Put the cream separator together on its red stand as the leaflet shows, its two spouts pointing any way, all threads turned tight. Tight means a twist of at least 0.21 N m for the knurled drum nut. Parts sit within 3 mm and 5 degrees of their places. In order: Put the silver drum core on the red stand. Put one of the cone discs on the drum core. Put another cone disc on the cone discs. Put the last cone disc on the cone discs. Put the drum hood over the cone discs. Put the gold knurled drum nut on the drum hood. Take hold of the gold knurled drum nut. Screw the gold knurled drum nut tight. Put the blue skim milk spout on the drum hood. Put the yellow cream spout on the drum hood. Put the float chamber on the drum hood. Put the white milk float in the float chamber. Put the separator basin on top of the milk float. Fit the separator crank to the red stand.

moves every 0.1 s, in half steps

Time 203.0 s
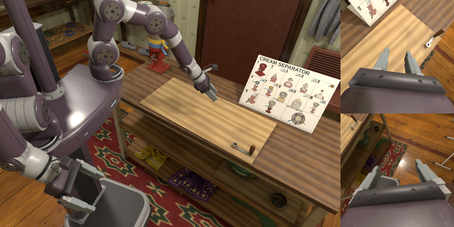C542 R452658337569573500500499400094e411547346 L560689486564577498492505400044e486588476

L547548407496518498500
L546548409496518498500
L547546410495518497500
L547550410495516497500
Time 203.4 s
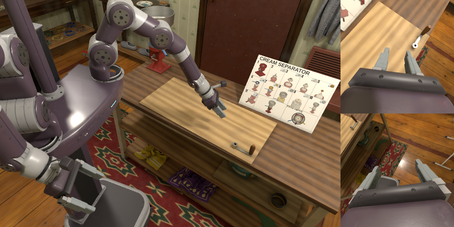C542 R452658336569573499500499400094e412547345 L569700466564576488479502402044e493599469

L547552410497514497500
L544556416497514497500
L542558422495512497500
L533552437495510497500
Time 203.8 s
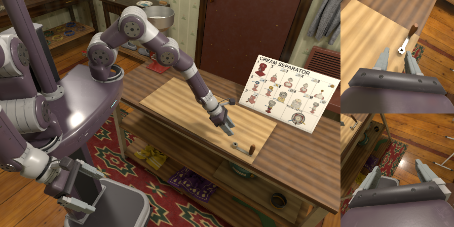C542 R452658336569573500500499400094e412547345 L578712448563575481471501404044e500612461

L525542455496506498500
L515524477
L509512492499502498500
hold
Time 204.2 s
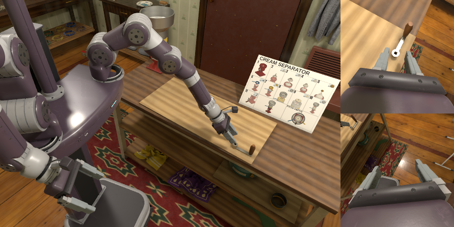C542 R452658336569573500500499400094e412547345 L580716443563575479468500405044e502619458

hold
hold
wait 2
L510520502
L518538500
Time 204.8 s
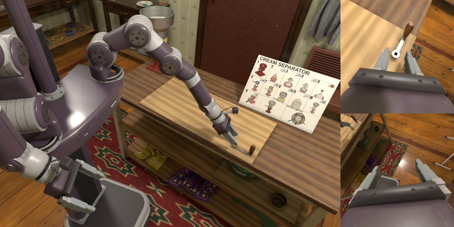C542 R452658336569573500500499400094e412547345 L581717444563574479468500405044e503621458

L521546497
L520544499
L517538501
L513528502
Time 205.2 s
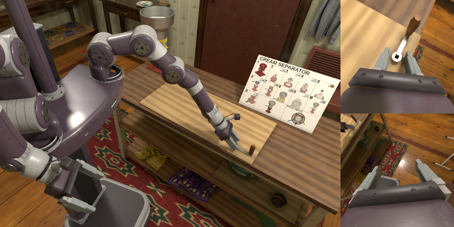C542 R452658336569573500500499400094e412547345 L585727443563575479468500405044e506630457

L507516502
hold
hold
L503502503500500500460
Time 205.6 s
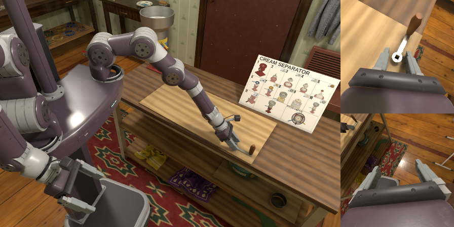C542 R452658336569573500500499400094e412547345 L585728442563574479468500405044e506632457

L503502503500500500460
L503502503500500500460
L503502503499500498490
L503502503499500498490
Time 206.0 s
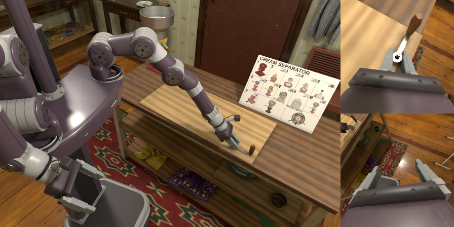C542 R452658336569573500500499400094e412547345 L585728442564574479468500405025e506632457

L503502503500500500490
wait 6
L501502502
hold
hold
hold
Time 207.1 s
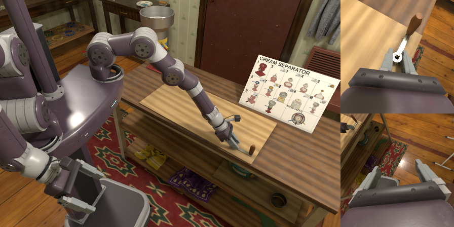C542 R452658336569573500500499400094e412547345 L585728442563574479468500405025e506632457

L501478504
L499456511500502500500
L496440532504506499500
L486438557510510499500
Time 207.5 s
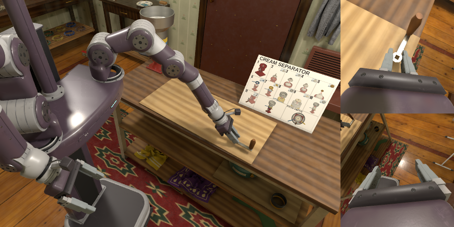C542 R452658336569573500500499400094e412547345 L584719446563575479466503406025e506624459

L478454585518514500500
L473474604524518500500
L470486613526518499500
L468490614526518499500
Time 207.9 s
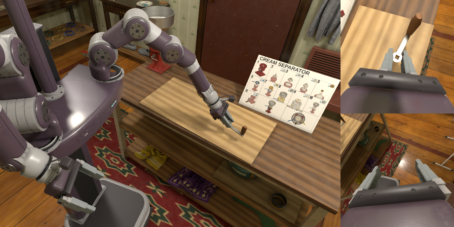C542 R452658336569573500500499400094e412547345 L577713467561578484454518413025e503614469

L464490612526518499500
L461488612526518499500
L458488612524518498500
L457490613523516499500
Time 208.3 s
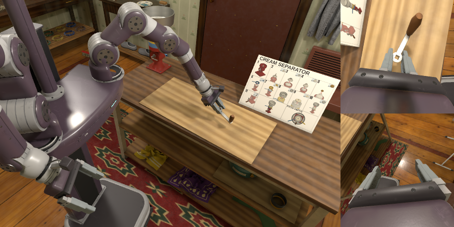C542 R452658336569573500500499400094e412547344 L568710489560580490443533424025e498609480

L454490610523516499500
L452488610524518498500
L447490608523516496500
L447490608523516496500
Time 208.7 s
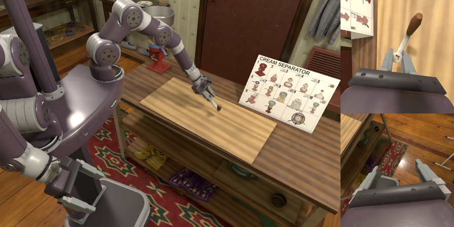C542 R452658336569573500500499400094e412547344 L557707510560580495435545438025e491607491

L445492605524516498500
L441494603526516496500
L438494603526514496500
L435496600526514499500
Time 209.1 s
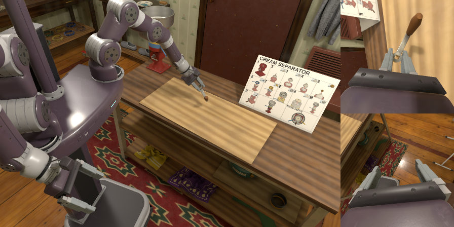C542 R452658336569573500500499400094e412547344 L544705530562579503430556456025e481607499

L434496598526514499500
L431498598528514499500
L427500596528514499500
L424502593528514499500
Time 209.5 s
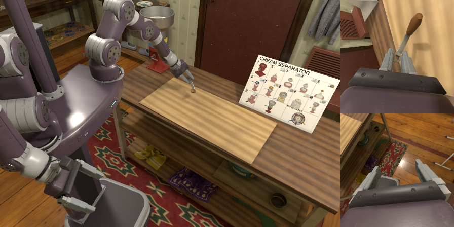C542 R452658336569573500500499400094e412547344 L529705549563577511427563476025e471609506

L422502590528516499500
L421504586530514501500
L418504586531514502500
L415508583532514504500e450504516
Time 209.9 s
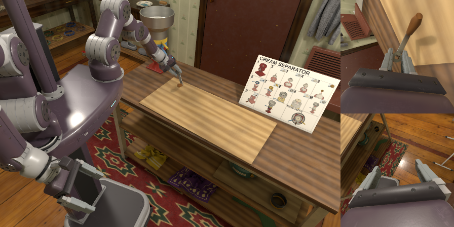C542 R452658336569573500500499400094e412547344 L512705566564574520425566498025e461613511

Re499504483 L413508580534514506500e452502520
Re499504480 L410508577534514506500e450504519
Re499504480 L409508572532514507500e447504519
L408510568533512508500
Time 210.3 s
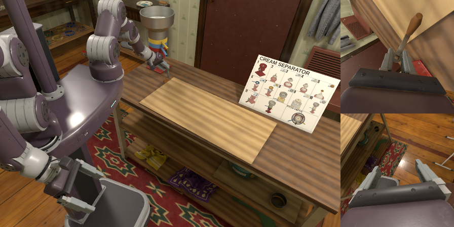C542 R452658337569573500500499400094e412547344 L492706581564571531423560522025e451617517

Re499504483 L410510564533512511500e449508512
L412510560532514512500
Re499504483 L410512555533514514500e451504513
L410512555534512513500
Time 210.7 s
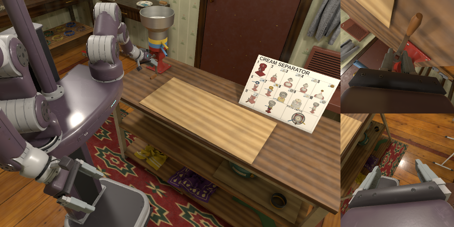C542 R452658337569573500500499400094e412547343 L476707591562568540422547541025e441621521

L422510556533512514500
L440508559529512512500
L474508559519506507500
L503506553
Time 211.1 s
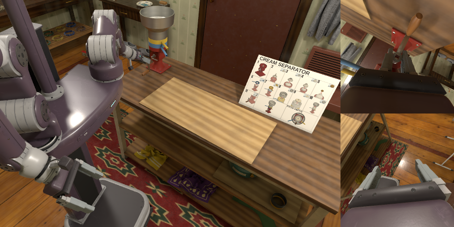C542 R452658337569572500500499400094e412547343 L463708603561563548423531556025e434629523

Re497504484 L516504537e504486523
L511504519
hold
L502504506
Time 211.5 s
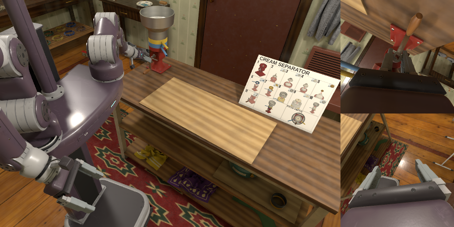C542 R452658337569572500500499400094e412547343 L464708606560563549423531555025e435629527

hold
hold
hold
L504504505
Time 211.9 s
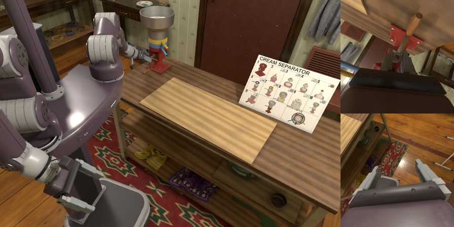C542 R452658337569572499500499400094e412547343 L465708606560563549423531555025e435630527

L505502506
L505502506500500503500
L508504506
L509504508
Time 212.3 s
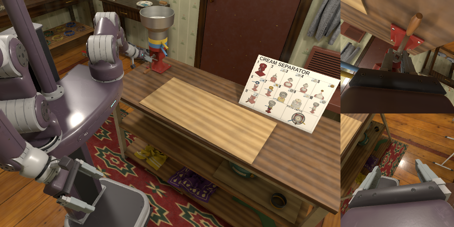C542 R452658337569572499500499400094e412547343 L466708607559564549422530555025e436629527

L509504511
L508504512
L507504515
L507504515
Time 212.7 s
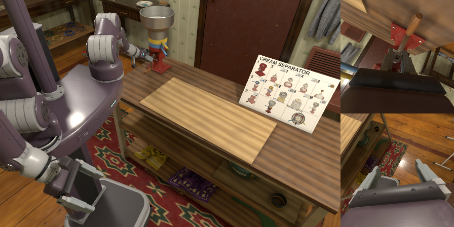C542 R452658337569572499500499400094e412547343 L467708608559564548422530555025e437630528

L507504515
L509504513
L510504515
L510504515
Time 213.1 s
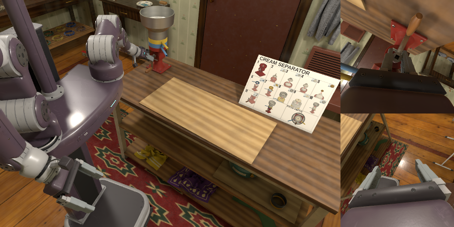C542 R452658337569572499500499400094e412547343 L468708610559564549422530555025e437631529

L510504515
L510504515
L510504515
L510504515
